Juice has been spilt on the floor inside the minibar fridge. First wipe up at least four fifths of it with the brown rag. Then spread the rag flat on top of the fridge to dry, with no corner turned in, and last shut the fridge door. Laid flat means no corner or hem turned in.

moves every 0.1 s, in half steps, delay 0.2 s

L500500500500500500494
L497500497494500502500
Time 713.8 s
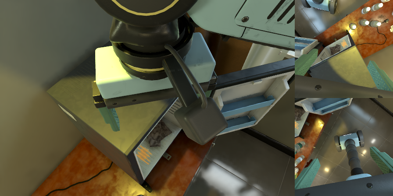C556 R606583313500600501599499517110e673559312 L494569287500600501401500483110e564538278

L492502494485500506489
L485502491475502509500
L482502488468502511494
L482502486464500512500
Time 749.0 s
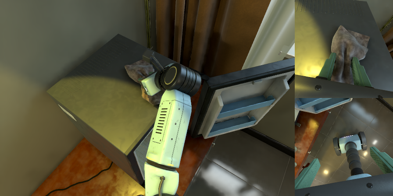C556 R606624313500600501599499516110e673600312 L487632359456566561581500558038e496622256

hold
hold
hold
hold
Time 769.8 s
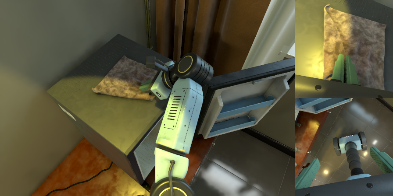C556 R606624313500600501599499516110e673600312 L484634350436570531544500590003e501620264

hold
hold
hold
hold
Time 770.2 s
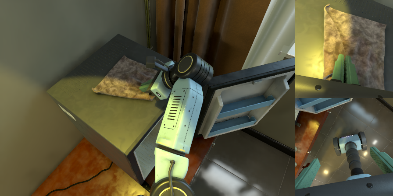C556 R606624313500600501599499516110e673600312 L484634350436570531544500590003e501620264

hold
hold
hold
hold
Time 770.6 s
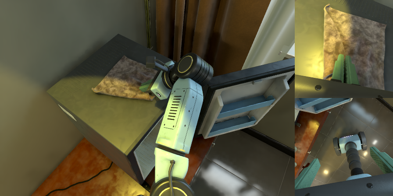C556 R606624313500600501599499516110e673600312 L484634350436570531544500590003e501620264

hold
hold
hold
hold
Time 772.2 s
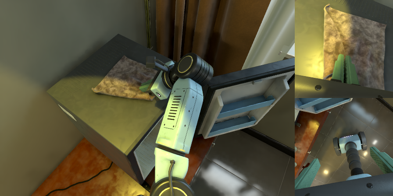C556 R606624313500600501599499516110e673600312 L484634350436570531544500590003e501620264

hold
hold
hold
hold
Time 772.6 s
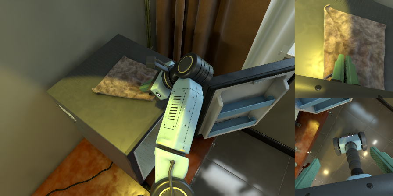C556 R606624313500600501599499516110e673600312 L484634350436570531544500590003e501620264

hold
hold
hold
hold
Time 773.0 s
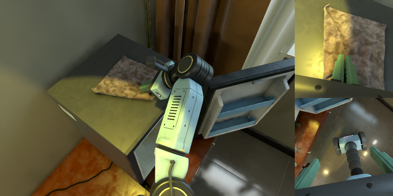C556 R606624313500600501599499516110e673600312 L484634350436570531544500590003e501620264

hold
hold
hold
hold
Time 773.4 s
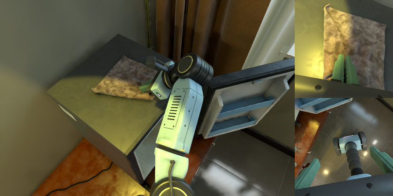C556 R606624313500600501599499516110e673600312 L484634350436570531544500590003e501620264

hold
hold
hold
hold
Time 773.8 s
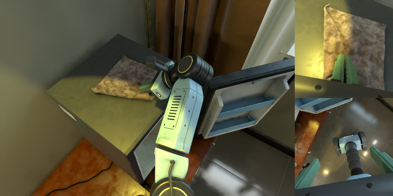C556 R606624313500600501599499516110e673600312 L484634350436570531544500590003e501620264

hold
L499484496503498497500
L500468492505496497500
L499458488507496496500
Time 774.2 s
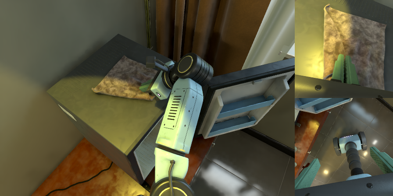C556 R606624313500600501599499516110e673600312 L484634350436570531544500590003e501620264

L499462490507496496500
L498476494
hold
hold
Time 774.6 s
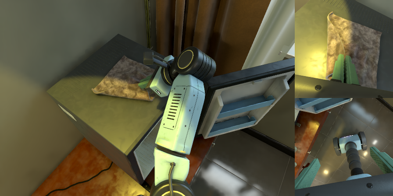C556 R606624313500600501599499516110e673600312 L484626347437571533541495591003e501617263

hold
hold
hold
hold
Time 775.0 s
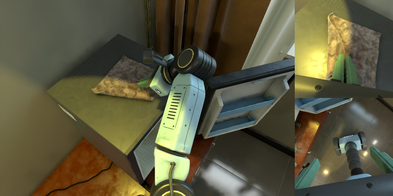C556 R606624313500600501599499516110e673600312 L484625347437571533541495591003e501617263

hold
hold
hold
hold
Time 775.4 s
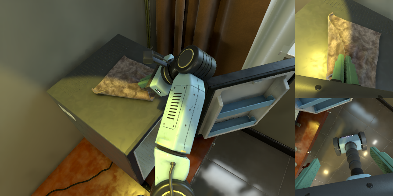C556 R606624313500600501599499516110e673600312 L484625347437571533541495591003e501617263

hold
hold
hold
hold
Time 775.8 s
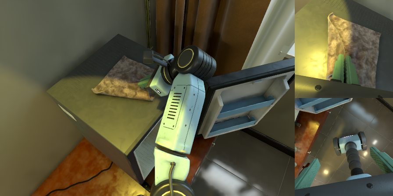C556 R606624313500600501599499516110e673600312 L484625348437571533541495591003e501617263

hold
hold
hold
hold
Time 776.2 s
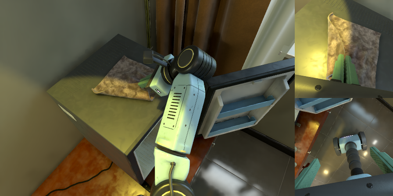C556 R606624313500600501599499516110e673600312 L484625348437571533541495591003e501617263

hold
hold
hold
hold
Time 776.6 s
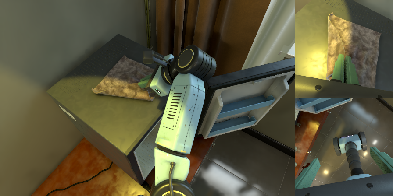C556 R606624313500600501599499516110e673600312 L484625347437571533541495591003e501617263

hold
hold
hold
hold
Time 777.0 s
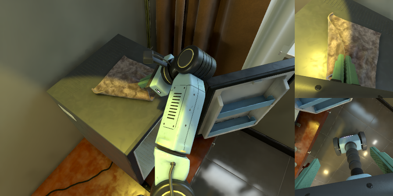C556 R606624313500600501599499516110e673600312 L484625347437571533541495591003e501617263

hold
hold
hold
hold
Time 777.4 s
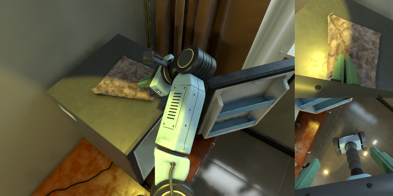C556 R606624313500600501599499516110e673600312 L484625347437571533541495591003e501617263

hold
hold
hold
hold
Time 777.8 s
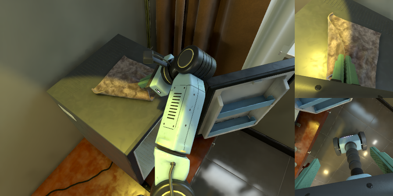C556 R606624313500600501599499516110e673600312 L484625347437571533541495591003e501617263

hold
hold
hold
hold
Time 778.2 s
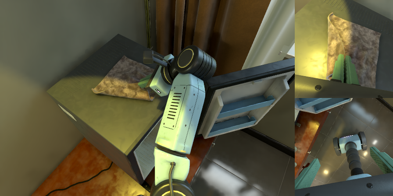C556 R606624313500600501599499516110e673600312 L484625347437571533541495591003e501617263

hold
L498490486505498497500
L496482470511496495500
L494478452514492492500
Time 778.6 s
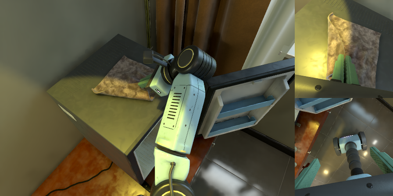C556 R606624313500600501599499516110e673600312 L484625347437571533541495591003e501617263

L493482442514492490500
L494496438514492490500
L492512440514492492500
L493528444514492492500
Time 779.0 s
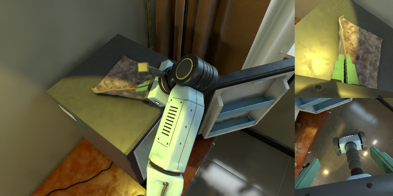C556 R606624313500600501599499516110e673600312 L483621337440571537536482592003e496618255

L493538448514492492500
L496540453513492493500
L498538459511494493500
L500524469507496494500
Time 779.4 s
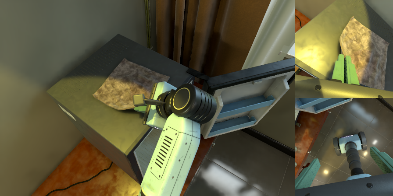C556 R606624313500600501599499516110e673600312 L481627325441570541529470591003e490624242

L500514475
hold
hold
L500500500
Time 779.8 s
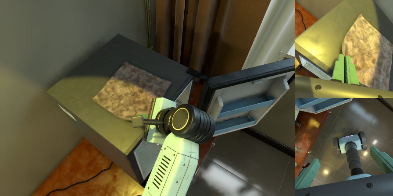C556 R606624313500600501599499516110e673600312 L481632318442570543526466590003e488628233

hold
L499500498502500499500
L499500498512500497500
L498500494521500494500
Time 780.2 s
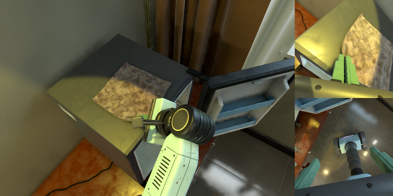C556 R606624313500600501599499516110e673600312 L481632318442570543526466590003e488628232

L497500490525500493500
L498502492525502493519
L499500496515502496500
L499500498506500498500
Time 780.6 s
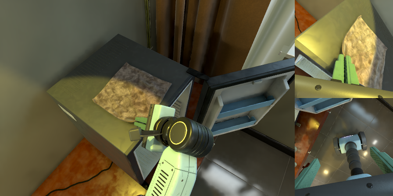C556 R606624313500600501599499516110e673600312 L481632317445565553524452584004e487630226

hold
L500500500
L498494494
L497490488498500501500
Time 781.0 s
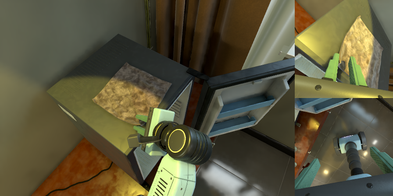C556 R606624313500600501599499516110e673600312 L481632317446563556524447581022e487631222

L499486488490502503500
L500482494483506507500
L504482499478508510500
L504484501474508513500
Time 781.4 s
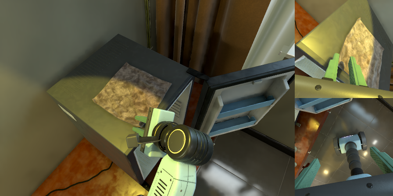C556 R606624313500600501599499516110e673600312 L480630315446564554526451584022e487630223

L504482501471508514500e506478540
L504482501472508512500e507476535
L504484501476506511500e508476529
L502490501482504509500e506484523
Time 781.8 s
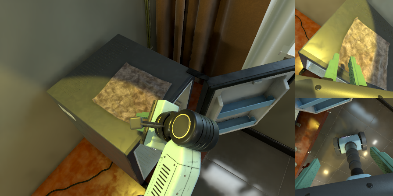C556 R606624313500600501599499516110e673600312 L481626315443569544535471589022e487627230

L501494502491502504500e504492514
hold
hold
hold
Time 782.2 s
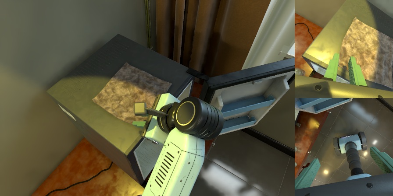C556 R606624313500600501599499516110e673600312 L482624315441571539538483591022e489624234

L479504514497498503496
L454506531493494504491
L434510548491492504500
L422510558491490506495
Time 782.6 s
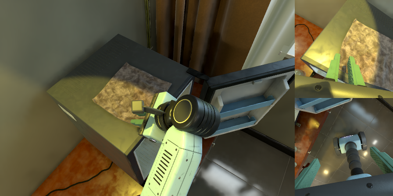C556 R606624313500600501599499516110e673600312 L479624317439571537538485591013e489624235

L416512559489488507500
L414512560489488507494
L414512560489490507500
L418512557490490509500
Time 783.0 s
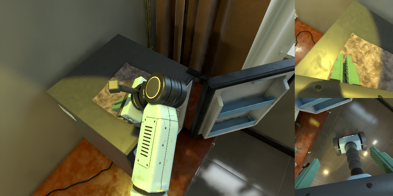C556 R606624313500600501599499516110e673600312 L462627329435571526530493595000e492622246

L432518541493492506500
L454524521497496505500
L470524506
L481518499
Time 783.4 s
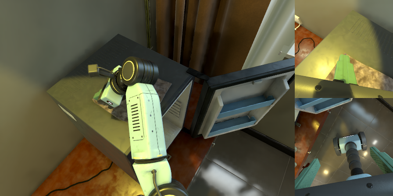C556 R606624314500600501599499516110e673600312 L446630339431570517524500597000e499619261

L487514499
L492510500
L496498499
L501484498
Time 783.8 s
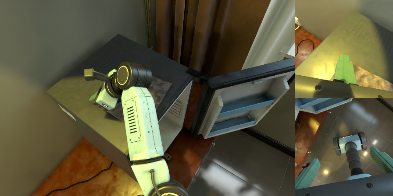C556 R606624313500600501599499516110e673600312 L443634339430569517524500597000e499621261

L523470500499508498500
L544460503499516496500
L566454507498524494500
L580458512498530494500
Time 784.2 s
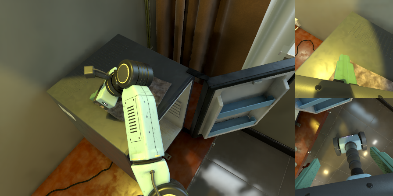C556 R606624313500600501599499516110e673600312 L445630340431570520528500596000e499620261

L573466512498530494500
L556474508497524497500
L533486506
L513496503499504498500
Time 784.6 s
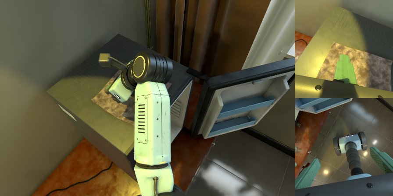C556 R606624313500600501599499516110e673600312 L461622341439572532547500588000e498618258

hold
L498500501
hold
R502500499 L504500501500502500500
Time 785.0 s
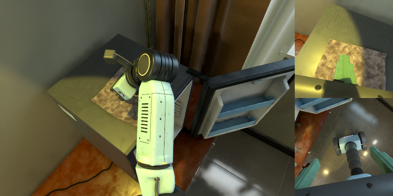C556 R606624313500600501599499516110e673600312 L463621342441573534550500587000e498617257

R508500500 L526500505498506499500
R518498497e522488498 L555502512498512499500
R536498497e544480495 L584500519498518499500
R552496494e558476491 L601502521495524497500
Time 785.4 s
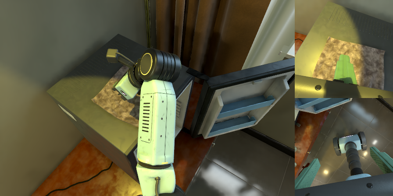C556 R607624313500600501599499516110e674600313 L467621343442574535553501585000e498617258

R564494493e571472485 L609502523495526495500e512490515
R571494494e579466479 L610502525495526495500
R575494493e582466472 L609500523495526495500
R575494493e578478473 L611502522493526496500
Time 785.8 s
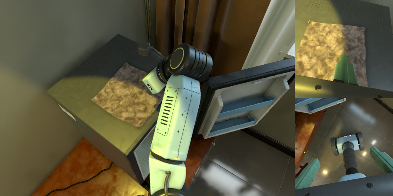C556 R618623312500600501599500516110e686595311 L488621347450576542567502575000e499616260

R566494493e563494481 L609502523495524495500
R556494493e553496482 L610504525495524495500
R540496496e539492482 L609504523495526497500
R526498497e525490485 L609502521495526497500
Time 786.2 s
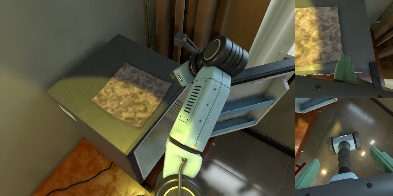C556 R633622310500600501599500517110e702591306 L512621352461579547579503561000e504614266

L609500523495526495500
L609502523495526495500
L609504523495526495500
R500500500 L609504521495526495500
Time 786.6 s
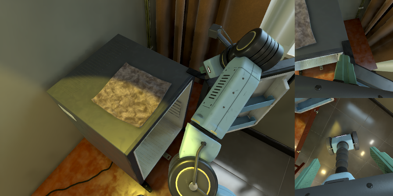C556 R638622310500600501599500517110e708589303 L536622357472582550590503545000e511612274

L611502520495526497500
L609502521495524497500
L602504525495524497500
L589506532495522497500
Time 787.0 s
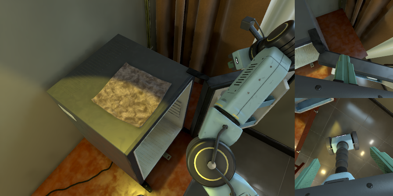C556 R638622310500600501599500517110e708590303 L559622361484584551596502526000e521610282

L559512551497516497500
L526520568499510498500
L499532573
L484542566
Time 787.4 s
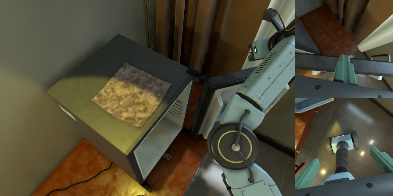C556 R638622310500600501599500517110e708590303 L576624370493586550599500513000e534609290

L486558541500500500500
L493568514
L496562501
L496550499
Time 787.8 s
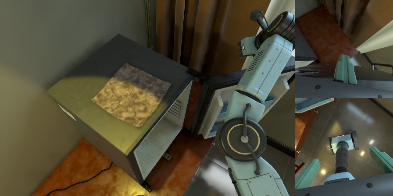C556 R638622310500600501599500517110e708590303 L574635381494587549599500512000e541614294

L500528500
hold
L500500500
hold
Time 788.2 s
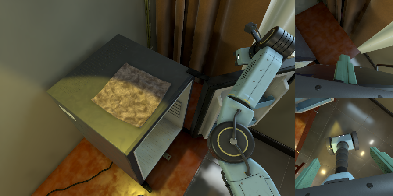C556 R638622310500600501599500517110e708590303 L574643381494586550599500512000e538619294

hold
hold
L505500486
L511500472500502500500
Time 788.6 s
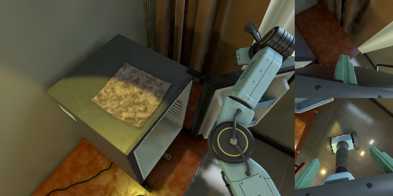C556 R638622310500600501599500517110e708590303 L574643381494586550599500512000e538619294

L518498458
L522500449500502500500
L523500440500504500500
L525500429502506499500
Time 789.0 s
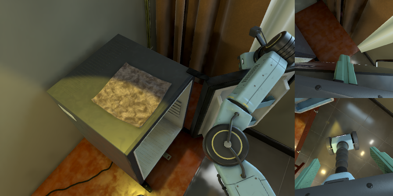C556 R638622310500600501599500517110e708590303 L576643375494586550599500511000e534620293

L519502425502506499500
L513502422500508500500
L502500421498508501500
L495500419500506500500
